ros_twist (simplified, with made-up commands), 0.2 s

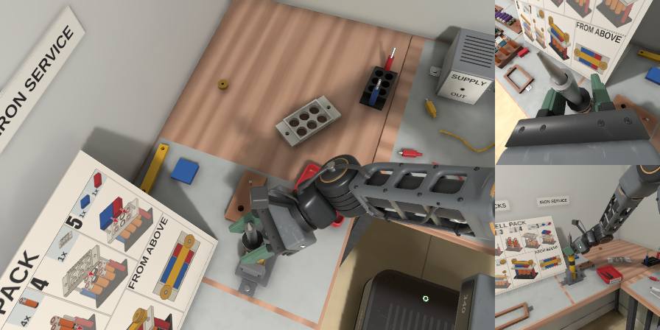R 584 11 176, 67 58 -47, 65 -76 0, 43. Camera 480 141 828, 21 -36 -91, -94 -34 -8

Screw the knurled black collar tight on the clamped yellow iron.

twist: {linear: {x: -0.017, y: 0.011, z: 0.002}, angular: {x: -0.01, y: 0.01, z: 1.99}}
gripper: {position: 0.043}
